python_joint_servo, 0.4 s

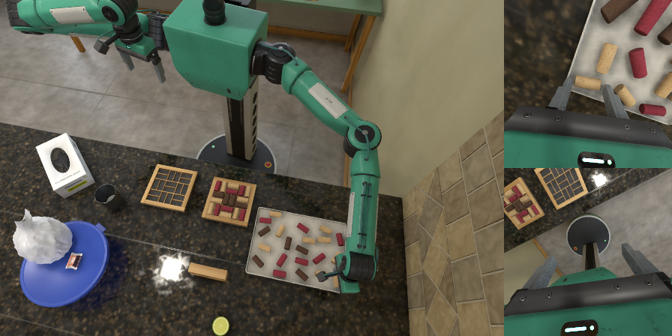R joints 123 34 -75 118 -49 104 -81, 355 -98 435, 0 0 -100, -10 -99 0, 110. L joints 85 61 -101 51 98 -76 -78, 641 675 39, 2 0 -100, -93 -37 -2, 53. Torso joints 707. Base. Camera 886 453 1049, -47 -17 -87, -36 93 0
right.servo_j([2.140, 0.590, -1.302, 2.063, -0.858, 1.813, -1.406])
right.gripper.move(0.110)
left.servo_j([1.489, 1.060, -1.763, 0.894, 1.704, -1.319, -1.369])
left.gripper.move(0.053)
torso.move(0.707)
base.move(0.000, 0.000, 0.000)

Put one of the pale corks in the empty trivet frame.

left.servo_j([1.474, 1.057, -1.760, 0.890, 1.705, -1.306, -1.371])
